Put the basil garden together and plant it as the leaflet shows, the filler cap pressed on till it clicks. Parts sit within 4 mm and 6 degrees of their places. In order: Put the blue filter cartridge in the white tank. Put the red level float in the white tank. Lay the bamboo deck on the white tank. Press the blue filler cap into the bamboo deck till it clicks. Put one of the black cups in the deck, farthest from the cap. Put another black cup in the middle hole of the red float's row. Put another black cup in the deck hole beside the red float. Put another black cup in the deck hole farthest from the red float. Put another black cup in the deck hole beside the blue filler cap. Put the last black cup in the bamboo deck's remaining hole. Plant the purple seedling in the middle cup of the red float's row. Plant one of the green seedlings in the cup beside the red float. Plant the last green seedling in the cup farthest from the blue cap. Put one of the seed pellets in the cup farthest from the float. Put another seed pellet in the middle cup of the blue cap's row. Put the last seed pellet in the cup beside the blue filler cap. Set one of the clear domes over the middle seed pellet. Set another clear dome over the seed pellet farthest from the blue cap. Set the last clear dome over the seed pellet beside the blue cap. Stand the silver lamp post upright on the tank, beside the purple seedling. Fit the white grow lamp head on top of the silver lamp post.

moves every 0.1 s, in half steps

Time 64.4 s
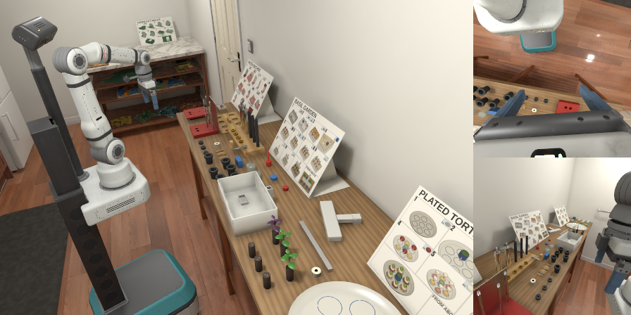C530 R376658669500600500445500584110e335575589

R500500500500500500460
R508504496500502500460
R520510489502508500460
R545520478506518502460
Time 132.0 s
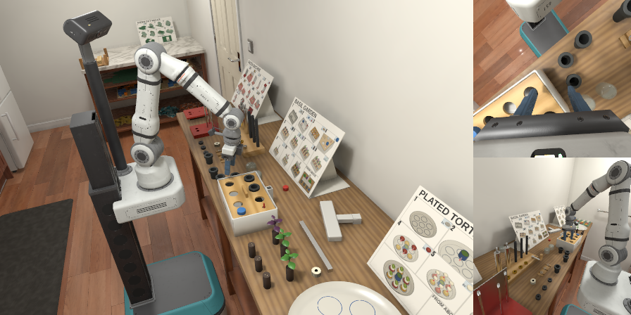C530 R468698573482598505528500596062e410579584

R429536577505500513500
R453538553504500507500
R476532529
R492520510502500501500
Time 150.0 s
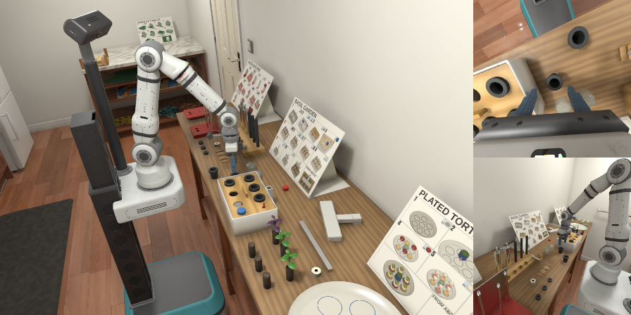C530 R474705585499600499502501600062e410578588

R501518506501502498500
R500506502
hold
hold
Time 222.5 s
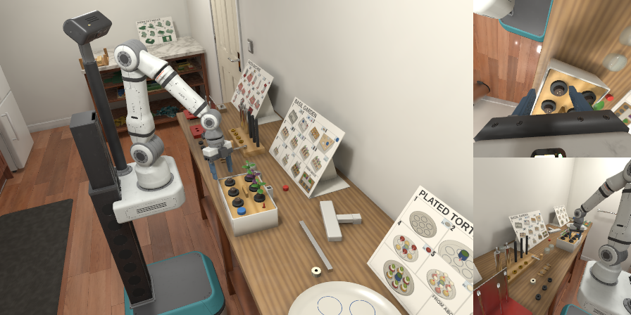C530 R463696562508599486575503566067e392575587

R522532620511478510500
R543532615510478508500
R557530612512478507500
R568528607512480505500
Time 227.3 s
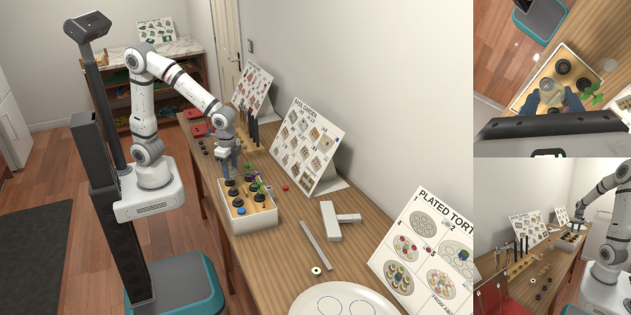C530 R473687543500600501553499585050e403577579

R504536474
R500524494
hold
hold
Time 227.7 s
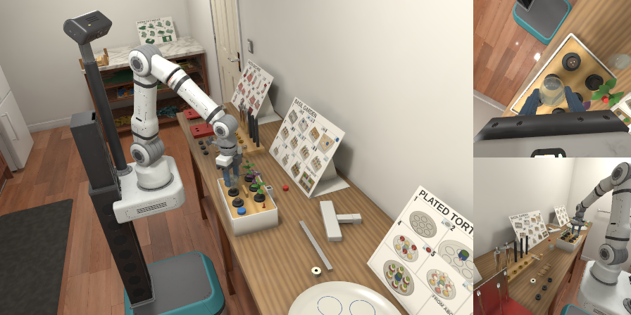C530 R473692540500600500553500585050e407579576

hold
hold
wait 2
R500514500
R500528500
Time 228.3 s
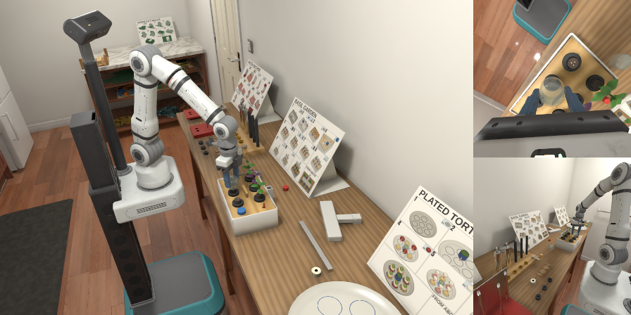C530 R473694540500600500553500585050e408579576

R500534500
R500532502
R500524500
R500514500
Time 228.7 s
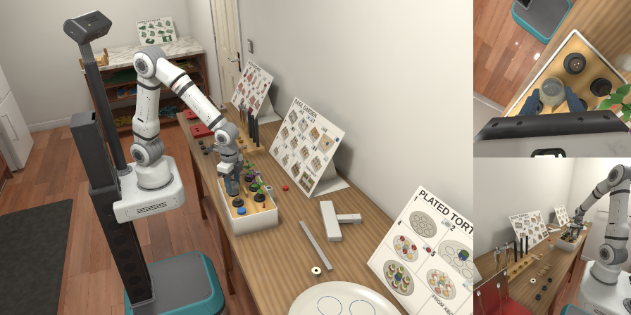C530 R474700540500600499553500585050e411580574

hold
hold
R500506500
hold
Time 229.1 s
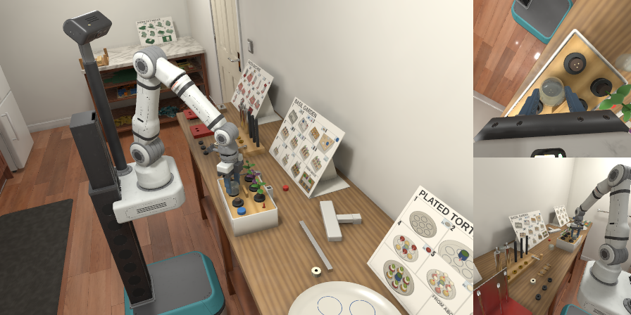C530 R474700540500600499553501585050e411580574

hold
hold
R500502500
R500498500
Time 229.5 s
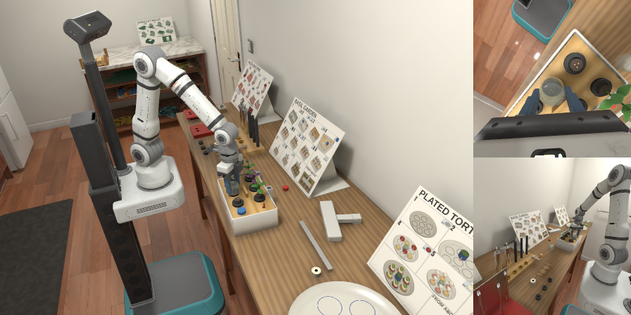C530 R474700540500600499553500585050e411580574

hold
R500498498
R500504498
R500508500
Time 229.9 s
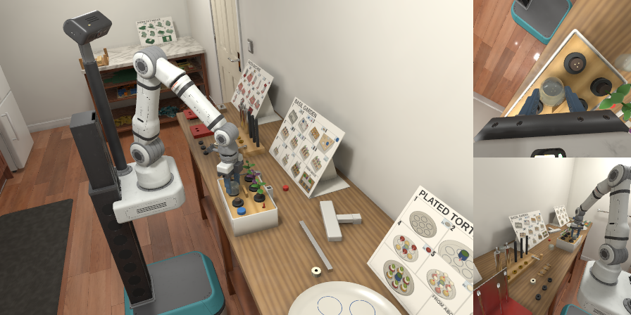C530 R474700540500600500553500585050e411580574

R500508500
hold
hold
R500502500
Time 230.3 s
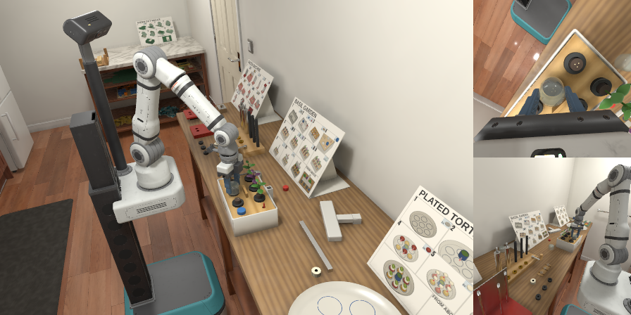C530 R474700540500600500553499585050e411580574

R500498500
hold
hold
R500504502
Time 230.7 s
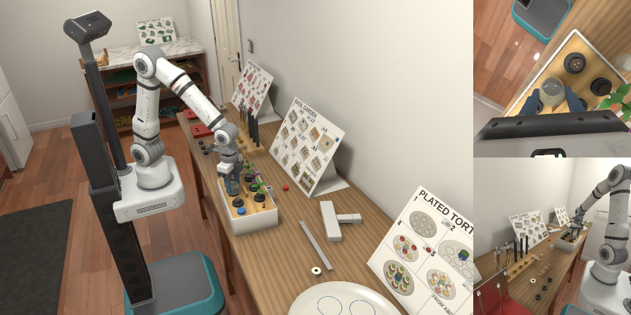C530 R474700540500600500553500585050e411580574

R500508502
R500506500
hold
hold
R500500500
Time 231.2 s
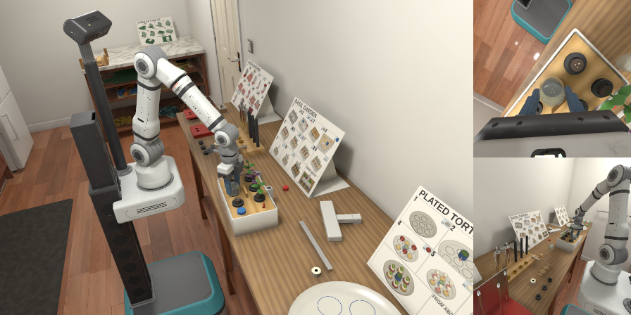C530 R474701540500600500553500585050e412580574

hold
R500502500
R500506500
R500506500
R500506500500500500510
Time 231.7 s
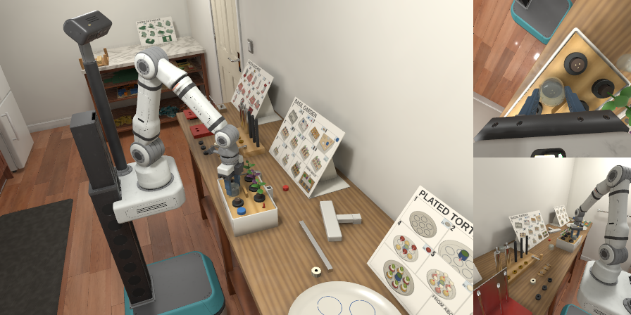C530 R474702540500600500553500585050e413581573

R500504500500500500508
hold
hold
hold
hold
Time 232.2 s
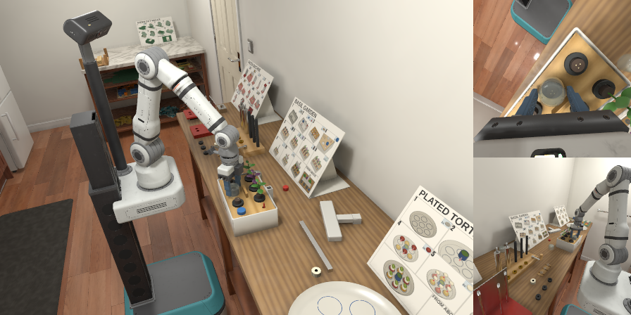C530 R474702540500600500553500585058e413581573

R500488500
R500476500
R500464500
R500454500
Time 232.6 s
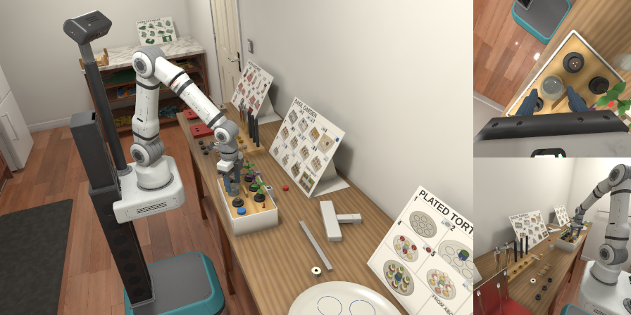C530 R474696540500600500553500585058e410580575

R500444502
R504438509500498498509
R523440542499498496500
R542448578499498496500
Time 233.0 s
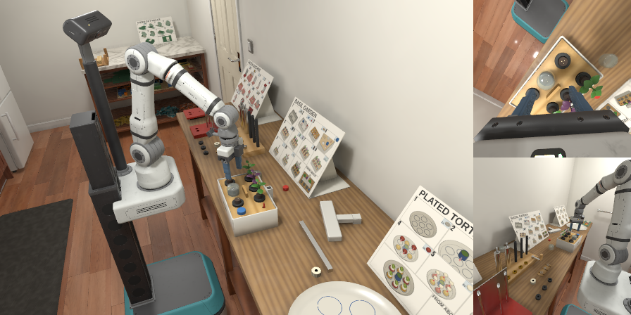C530 R477683546502600499552500585067e403577580

R556456600499496494500
R559462603498496492500
R558466603498496490500
R559468605498494490500
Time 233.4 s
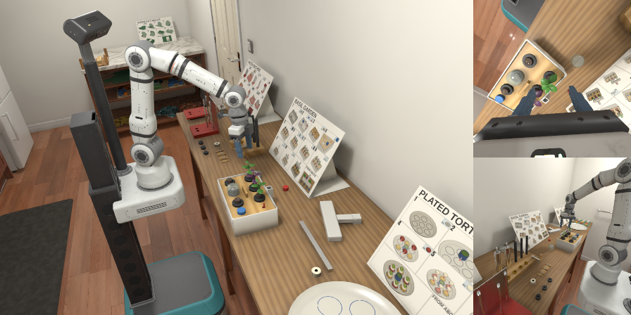C530 R489675569508600497549499587067e402577585

R559468607500494490500
R559468605500494490500
R559466605498494490500
R561466604498494490500
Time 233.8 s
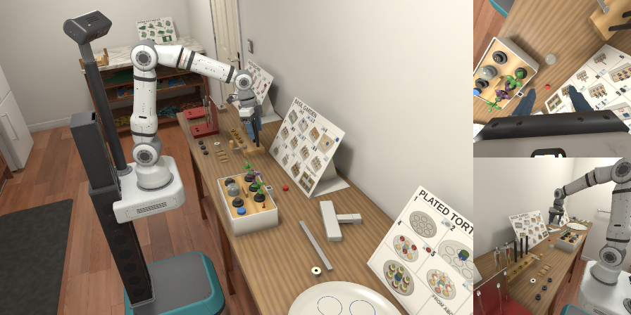C530 R502668592515599495545498589067e405577590

R561468604497494488500
R559468605497494488500
R559468605497494488500
R561466604497494488500
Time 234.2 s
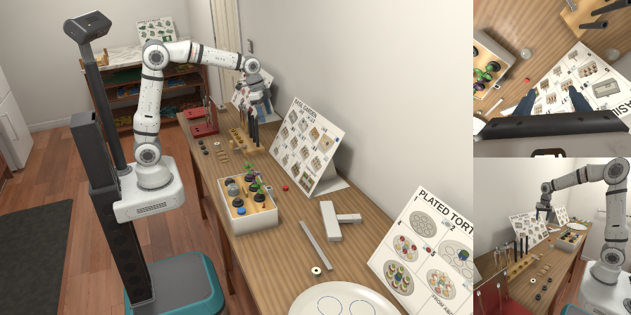C530 R514661615523597493541497591067e412579596

R559466605497494488500
R559466605497494488500
R558468603495494489500
R558468603495494489500
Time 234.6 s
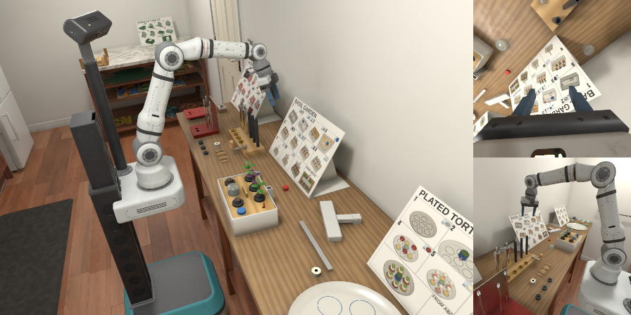C530 R527653637531595490537497593067e423584605

R559466605495494489500
R559466603498494490500
R558470603498496490500
R559478603495496489500
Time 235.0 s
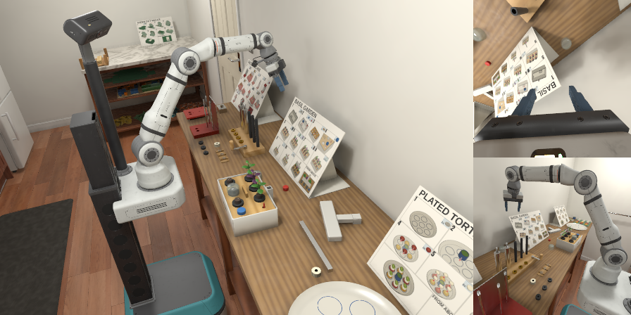C530 R539646660538592489534498594067e435594618

R558508599495494489500
R551544588496494491500
R534582555496496493500
R516608525496496491500
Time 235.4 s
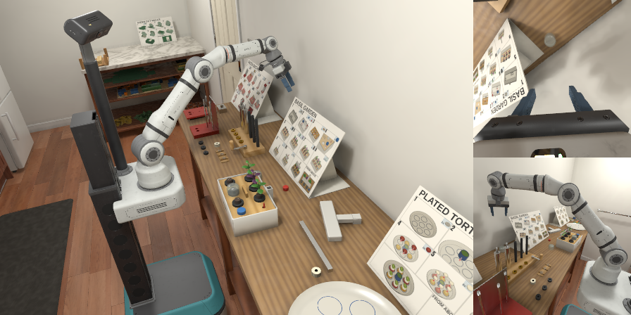C530 R548659676544589487530499595067e446608630

R505618505498496490500
R501622498498496492500
R500624498
R500622500500498498500
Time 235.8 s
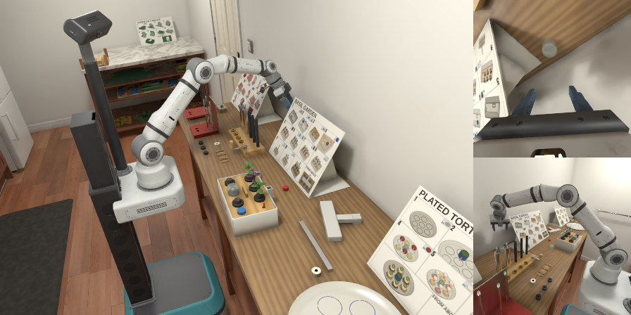C530 R549685677548587486528500596067e447610632

R500618500
R498610499
R498582499
R500550500
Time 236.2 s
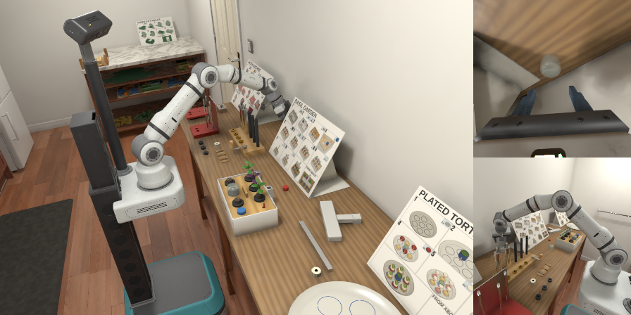C530 R549706676548586486528500596067e451616635

R500522500
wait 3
R500500500
hold
hold
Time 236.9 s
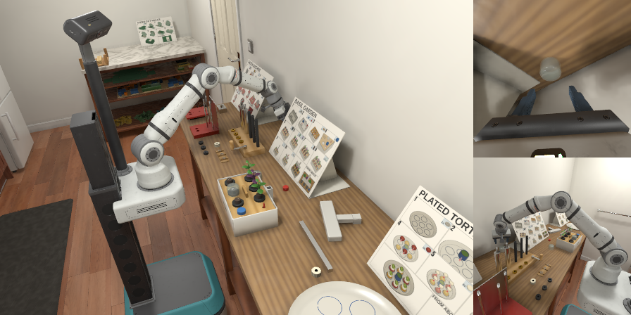C530 R549708676548586486528499596067e451617635

R498512499
R496526499
R496538499
R496542501
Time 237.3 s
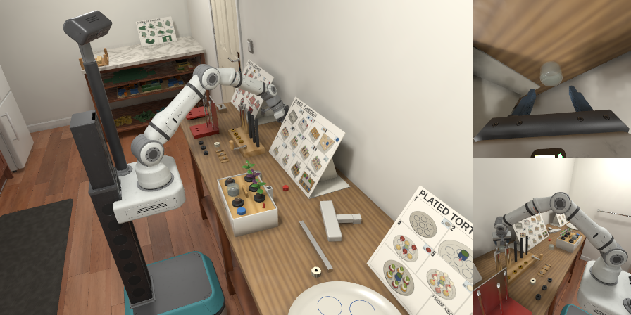C530 R548713676548587486528499596067e452619636

R498542500
R500536500500500500490
R500526500
R500514500
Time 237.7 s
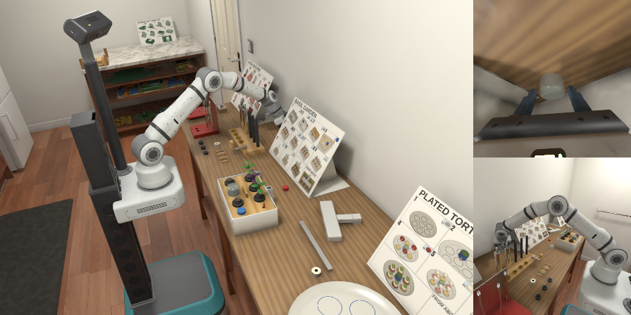C530 R548721676548587486528500596059e454622638

hold
hold
R500500500500500500488
hold
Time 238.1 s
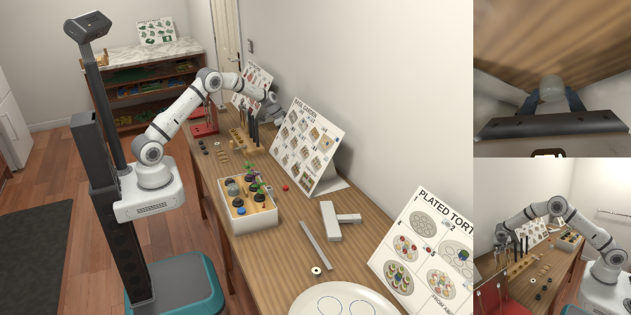C530 R548722676548586486528500596051e454623638

hold
hold
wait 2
R500480500
R500460500
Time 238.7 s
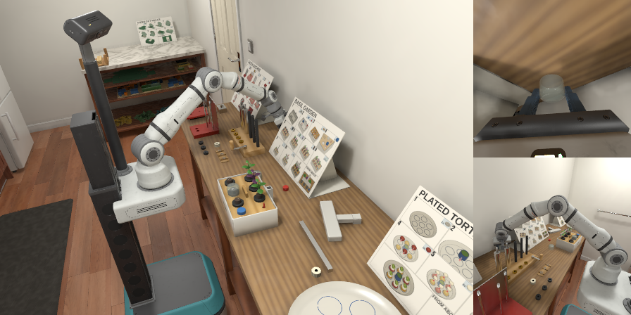C530 R548719676548587486528500596051e454622637

R498442499
R498428499
R500404500
R500380500
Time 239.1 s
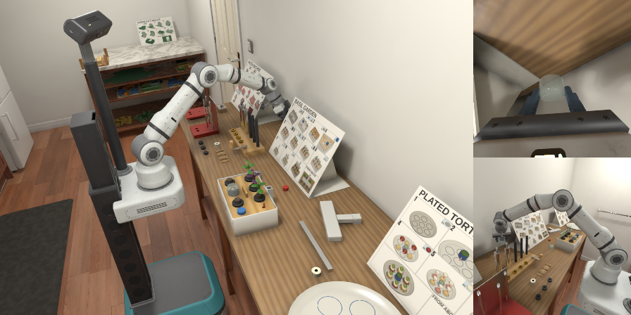C530 R548701676548586486528499596051e450615635

R500370498500504502500
R497370497501510504500
R492372492501516504500
R481380482503520503500
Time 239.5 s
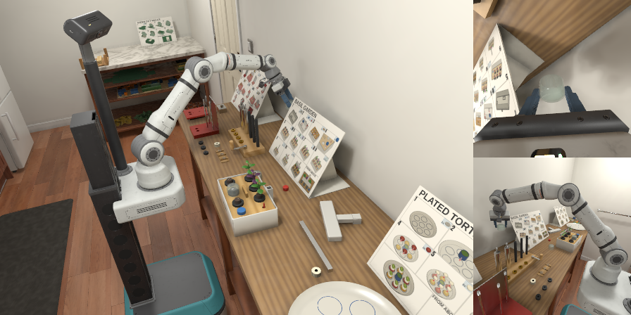C530 R547673675545588483536499593051e445608632

R454408454505524505500
R428444427503528505500
R412478411503530505500
R407506408503532505500
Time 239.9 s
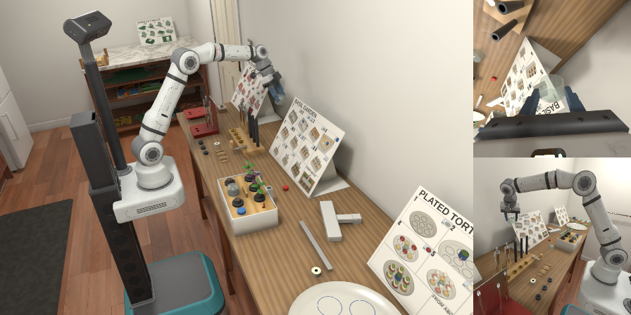C530 R531663659538590478555497584051e434595622

R407522406501534506500
R406526404501536506500
R408528401501536506500
R411526398500536506500
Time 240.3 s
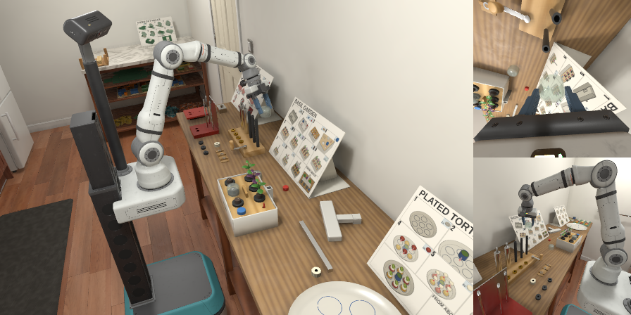C530 R511668638528591471574498567051e421585611

R417526397499536504500
R420526394499538502500
R425526389496538501500
R430526385494536501500
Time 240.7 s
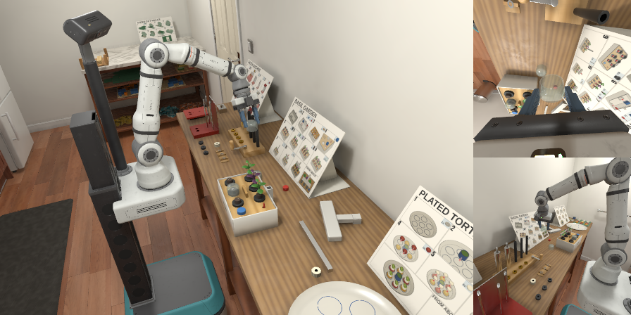C530 R495673615518591463590500544051e409579602

R436526384494534501500
R440526381494534501500
R443526378494534500500
R447524379493532498500
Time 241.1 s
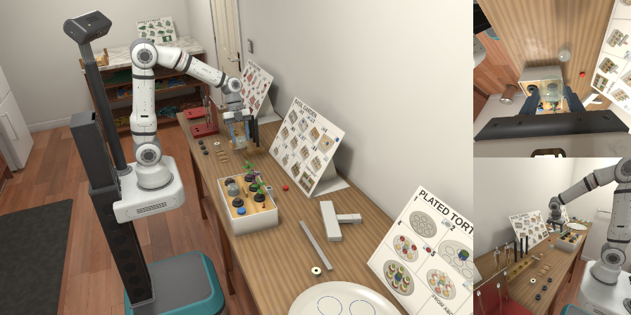C530 R482678589508590456598501520051e402577594

R449524379493528498500
R451526378491526498500
R455534384491524498500
R460542397493520498500
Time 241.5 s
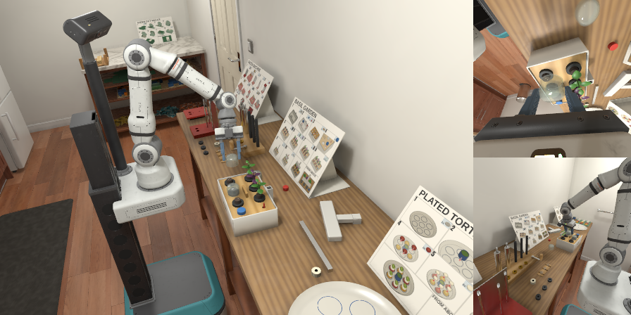C530 R472685563500587451600500501051e398576590

R472542431496512499500
R487536464
R497522486
hold
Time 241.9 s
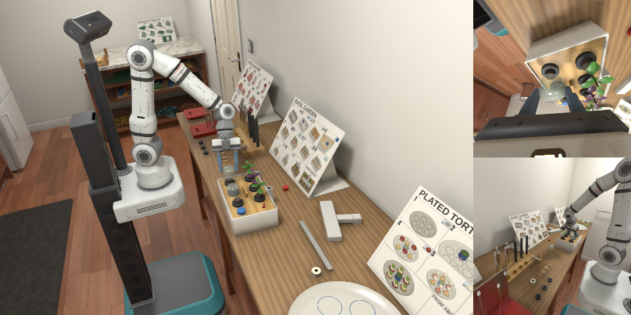C530 R470691556499587450600500498051e401577588

hold
hold
R500500500
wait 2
R498512500
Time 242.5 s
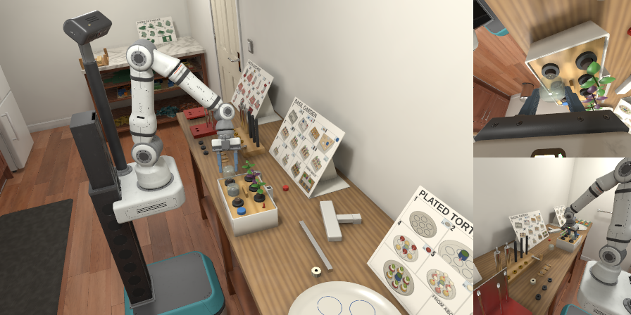C530 R470691556499587450600500498051e401577588

R498526500
R500534500
R500532502
R500524500
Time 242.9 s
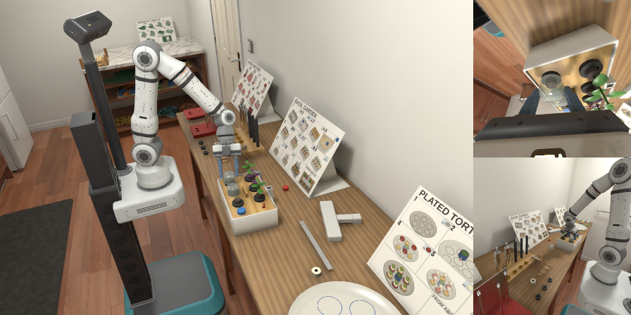C530 R469698556499587450600500498051e407578588

R500514500
R500508500
R500502500
hold
hold
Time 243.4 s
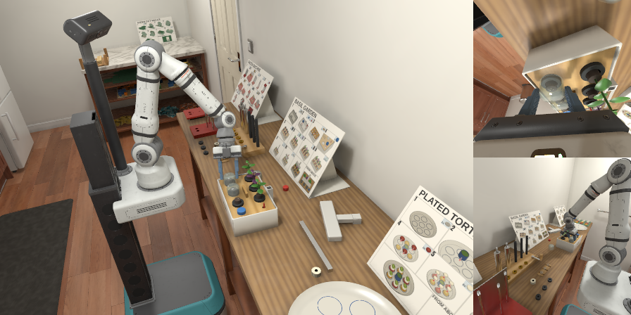C530 R469699556499587450600500498051e409578588

R500502500
R500506500
R498506500
R500506500500502500510
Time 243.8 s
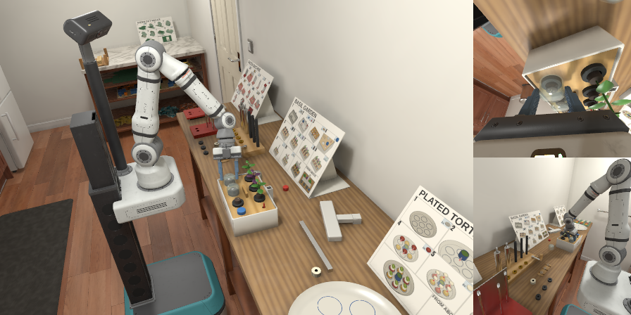C530 R469700556499587450600500498051e409578588

R500504500500502500507
hold
hold
hold
hold
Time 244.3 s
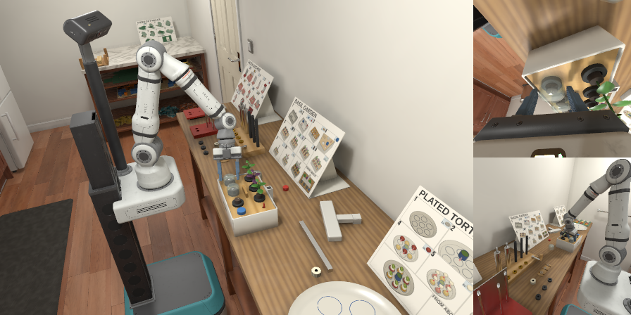C530 R469701556498587450600500497058e410579588

R500488500
R500476500
R498464500
R498456500
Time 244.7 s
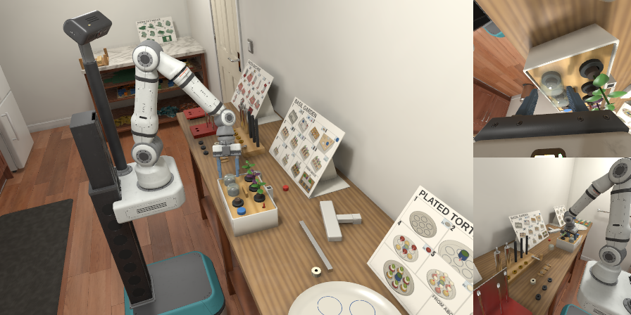C530 R469696556499587450600500497058e406577588

R500446500502498500500
R502444510504498501510
R507470552515494502500
R513508596526488506500
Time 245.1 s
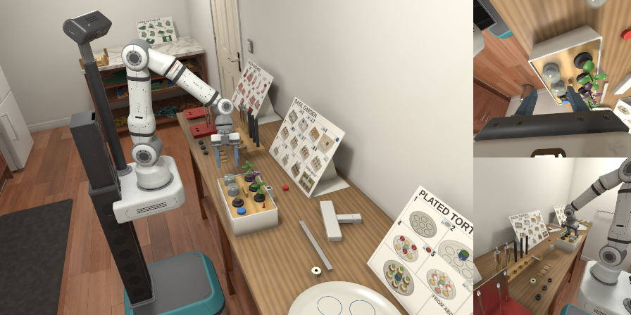C530 R470686561499589455600500499064e397576589

R528534613532484506500
R543546609536482505500
R569550586538482505500
R590550564538482503500
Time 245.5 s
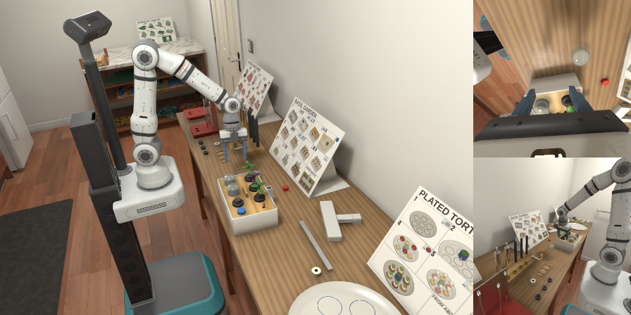C530 R479695583499598478599504513068e408578591

R597554544535484502500
R588556530529488499500
R560552516518492498500
R528540505510496498500
